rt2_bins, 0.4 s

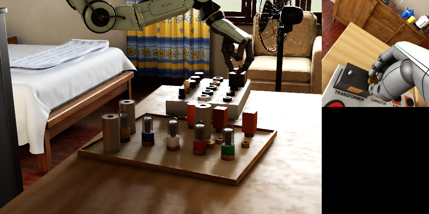R 680 298 111, 0 -1 -100, 98 -20 0, 14, tips 16 40 148, 31 73 149, 8 73 149, -13 52 67. Camera 911 -1252 433, -29 91 -28, 95 30 -2

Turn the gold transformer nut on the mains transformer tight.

0 129 127 129 128 128 128 221 119 105 137 130 137 131 128 138 132 128 128 128
